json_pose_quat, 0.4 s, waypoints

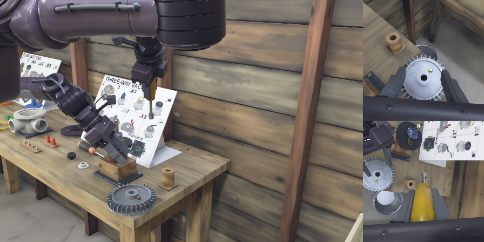R 430 -237 1145, 47 29 -84, 86 8 51, 26. L 383 -175 952, 31 -58 -75, -89 -46 0, 58. Base. Camera -314 -747 1373, 83 45 -33, 49 -87 3
{"right": {"position": [0.430, -0.237, 1.145], "rotation": [0.087, 0.622, 0.729, 0.273], "gripper": 0.026}, "left": {"position": [0.383, -0.175, 0.952], "rotation": [0.181, 0.801, -0.485, 0.301], "gripper": 0.058}, "base": [0.000, 0.000, 0.000]}

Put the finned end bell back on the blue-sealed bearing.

{"right": {"gripper": 0.000}, "left": {"position": [0.383, -0.187, 0.876], "rotation": [0.181, 0.801, -0.484, 0.303]}}
